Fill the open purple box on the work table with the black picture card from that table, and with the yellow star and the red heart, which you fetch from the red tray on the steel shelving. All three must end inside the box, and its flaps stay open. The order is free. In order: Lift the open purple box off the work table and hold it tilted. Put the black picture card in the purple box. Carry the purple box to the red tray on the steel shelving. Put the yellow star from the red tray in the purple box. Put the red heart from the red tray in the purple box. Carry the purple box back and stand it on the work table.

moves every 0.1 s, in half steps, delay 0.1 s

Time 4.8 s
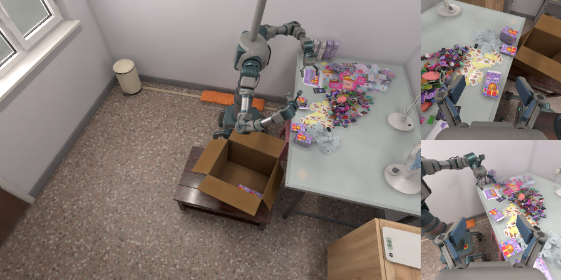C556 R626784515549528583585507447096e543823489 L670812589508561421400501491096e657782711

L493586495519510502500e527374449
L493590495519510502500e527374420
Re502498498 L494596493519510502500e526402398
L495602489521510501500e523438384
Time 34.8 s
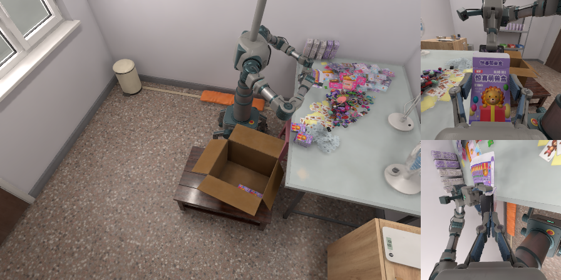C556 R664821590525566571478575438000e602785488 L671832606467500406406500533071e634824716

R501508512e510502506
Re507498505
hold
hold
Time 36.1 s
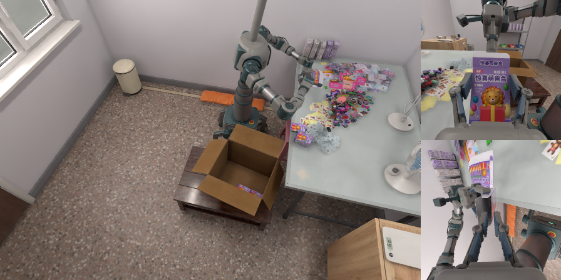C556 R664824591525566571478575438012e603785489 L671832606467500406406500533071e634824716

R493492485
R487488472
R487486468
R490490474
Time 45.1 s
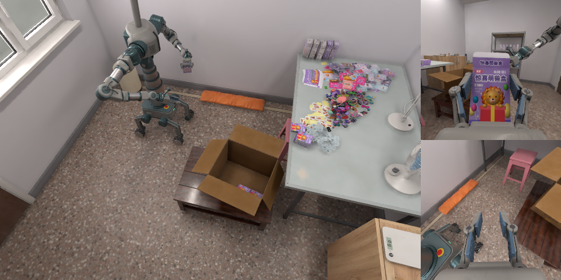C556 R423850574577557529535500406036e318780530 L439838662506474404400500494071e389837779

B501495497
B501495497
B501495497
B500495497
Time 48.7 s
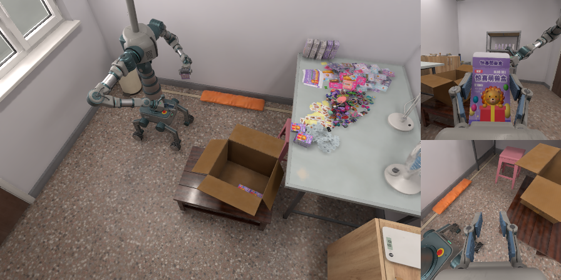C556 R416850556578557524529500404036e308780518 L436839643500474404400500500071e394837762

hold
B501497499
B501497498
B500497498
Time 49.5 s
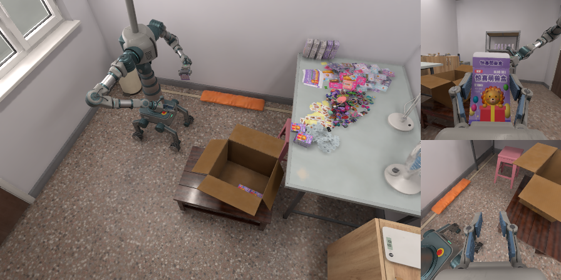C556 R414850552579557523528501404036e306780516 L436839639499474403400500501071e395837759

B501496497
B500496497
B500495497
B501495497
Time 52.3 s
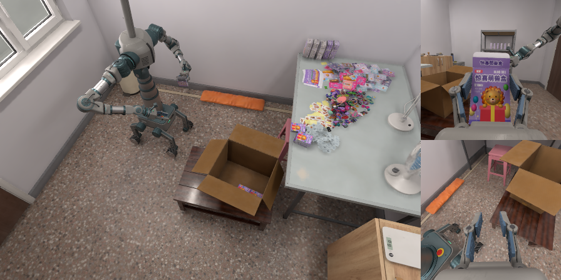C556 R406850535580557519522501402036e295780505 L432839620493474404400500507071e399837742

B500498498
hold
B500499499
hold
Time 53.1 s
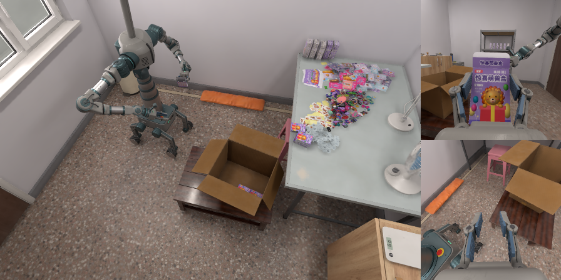C556 R405850534580557518522500402036e294780504 L432839619493474404400500507071e399837740

B501493496
B501494497
hold
B500499499
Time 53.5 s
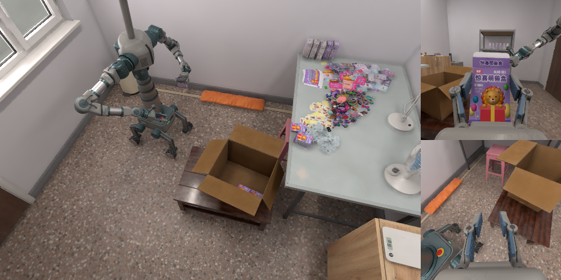C556 R403850530580557517521501402036e293780502 L431838615492474404400500508071e399837738

hold
hold
B500499499
B501498499
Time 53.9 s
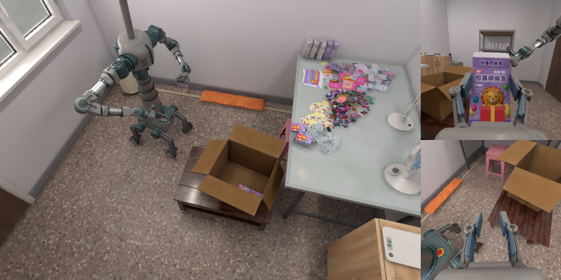C556 R403850530580557517520500402036e292780502 L431839615492474404400500509071e400837738

B501497499
B500497498
B500497498
B501497498
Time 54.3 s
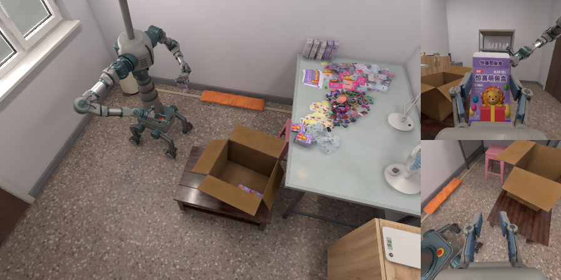C556 R402850529580557517520501402036e291780501 L431838613491474404400500509071e400837736

B501497498
B500497498
B500497498
B501496498
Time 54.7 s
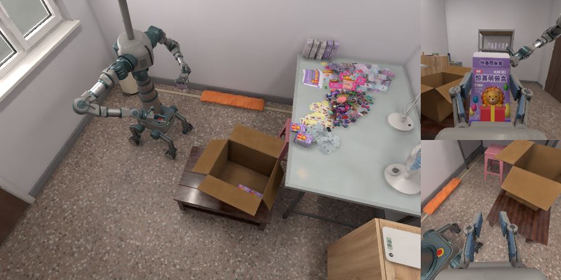C556 R401850527580557516519501402036e290780500 L430838612491474404400500510071e400837734

B501496497
B501495497
B501495497
B501495497
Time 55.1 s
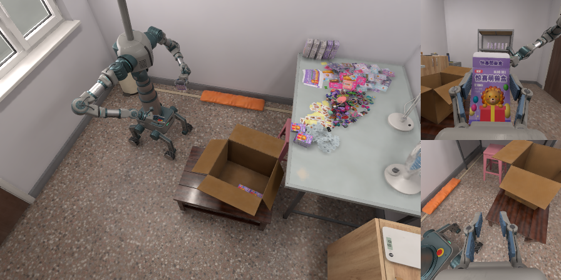C556 R400850525581557516519500402036e289780499 L430838609490474404401500511071e401837732

B500495497
B501495497
B501495497
B501495497
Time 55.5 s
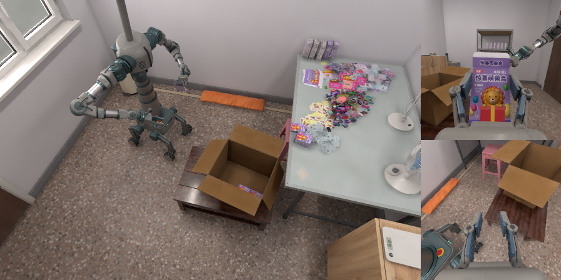C556 R398850522581557515518501402036e287780497 L429838606489474404401500511071e401837729

B501494496
B501494496
B501494497
B501495497
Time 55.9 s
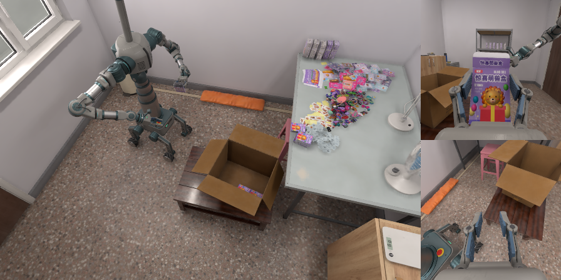C556 R397850519581557514517501401036e285780495 L428838603488474404401500512071e401837726

B501495497
B501495497
B501495497
B500495496
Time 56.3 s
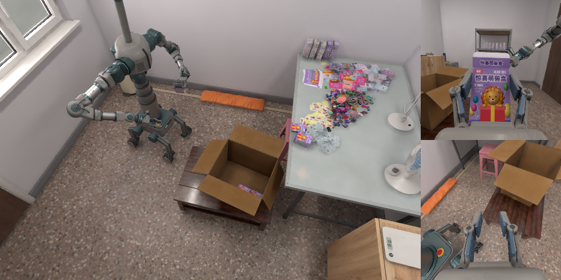C556 R395850517581557513516501401036e283780494 L427838600487474404401500513071e402837724

B500495496
B501495497
B501495498
B501495498
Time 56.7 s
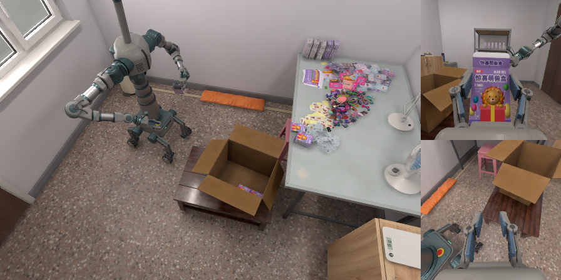C556 R393850514581557512515501401036e281780492 L426839597486474404401500514071e402837721

B501496497
B501496497
B500496498
B500497498
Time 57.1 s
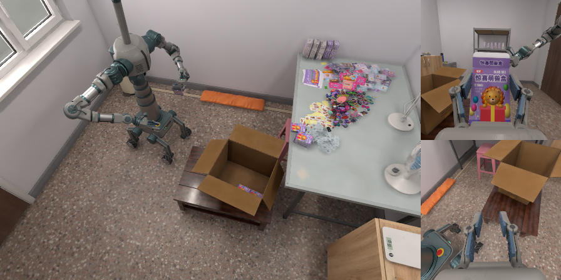C556 R392850512581557512514501401036e280780491 L426839595485474405401500515071e402837719

B501497498
B501497498
hold
B500498499
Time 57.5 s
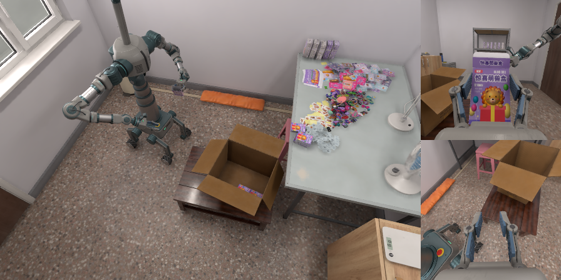C556 R391850511581557511514501401036e279780490 L425839593485474405401500516071e402837718

hold
B500498499
hold
hold
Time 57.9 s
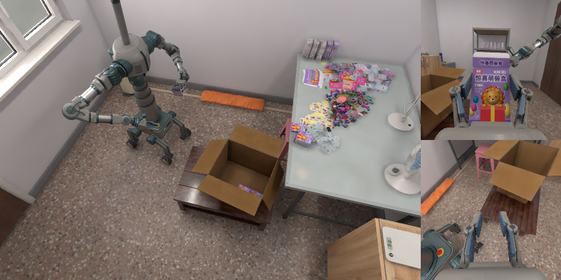C556 R391850510581557511513501401036e278780490 L425838592485474405401500516071e402837717

hold
B501499499
B501496497
B501494496
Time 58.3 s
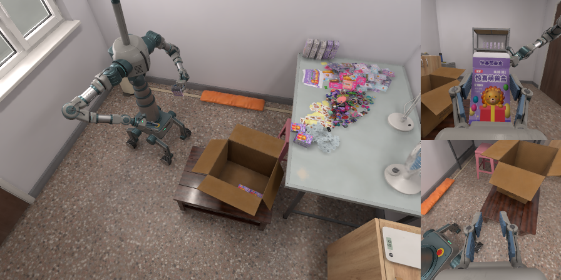C556 R390850509581557511513500401036e278780490 L425839592484474405401500516071e403837716

B501494496
hold
hold
B500500500
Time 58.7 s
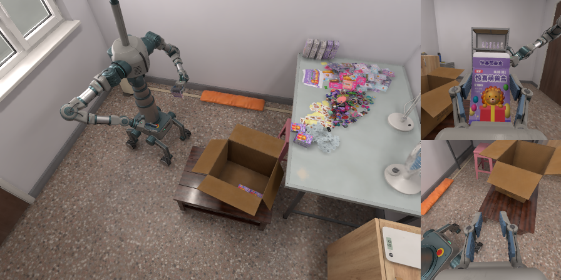C556 R389850507581557510512501401036e276780488 L424838589484474405401500517071e403837714

R501494506498500500500
B500499499
B500498499
B500497499
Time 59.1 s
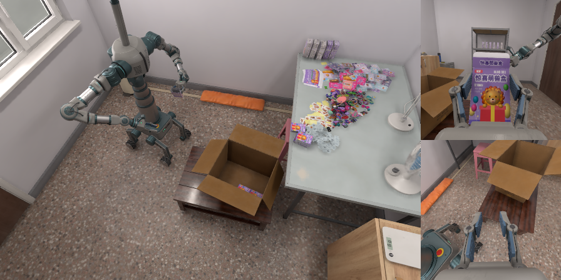C556 R389850507581557510512500401036e276780488 L424839589484474405401500517071e403837714

B500497499
R498498500 B501497498
B501497498
B501497498
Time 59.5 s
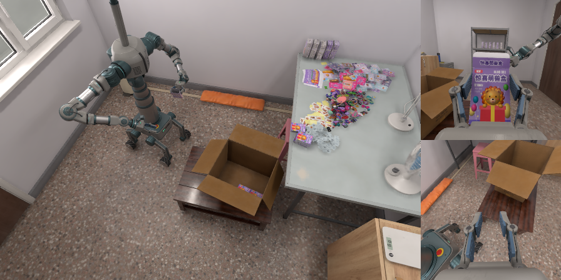C556 R388850505581557509512500401036e275780487 L423838587483474405402500518071e403837712

B500497498
B500496498
B501496498
B501496497
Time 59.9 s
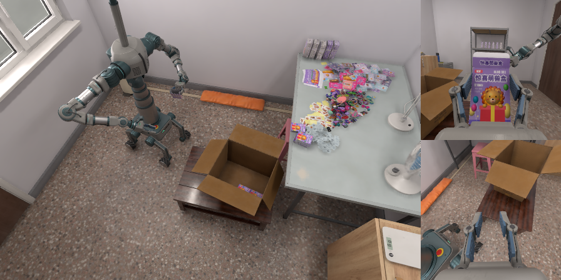C556 R386850504581557509511500401036e273780486 L423838585482474405402500518071e403837710

B501496497
B501495497
B501495497
B500495497
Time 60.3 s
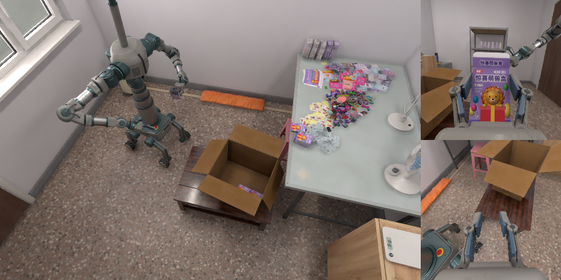C556 R385850501582557508510500401036e272780485 L422838583482474405402500519071e403837708

B501495497
B501494497
B501494496
B501495496
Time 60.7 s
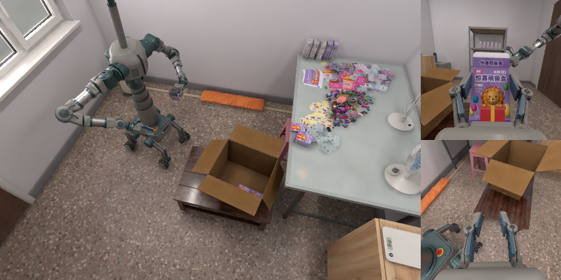C556 R383850499582557507509500400036e270780483 L421839580481474405402500520071e403837705

B501495497
B501495497
B501494497
B501494497
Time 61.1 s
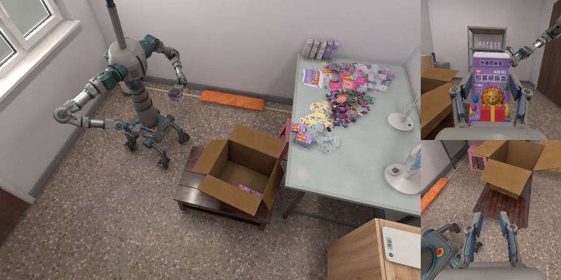C556 R381850496582557507508500400036e268780482 L420838577480474406402500521071e404837702

B500494496
B501495496
B501495497
B501495497
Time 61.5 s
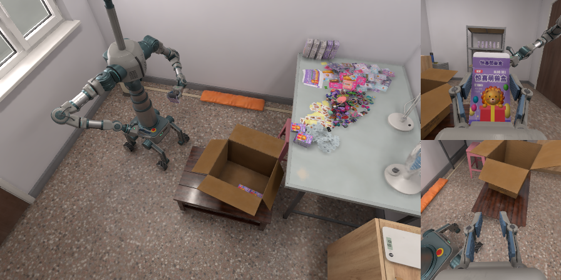C556 R379850493582557506507500400036e266780481 L418838574479474406402500522071e404837699

B501495497
B501496497
B500496497
B500496498
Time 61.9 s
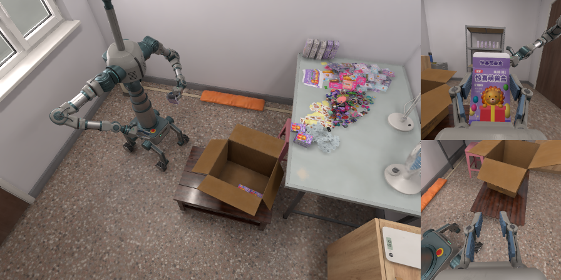C556 R377850491582557505506500400036e264780479 L417839571478474406403500523071e404837697

B501496498
B501496498
B501497498
B500497498
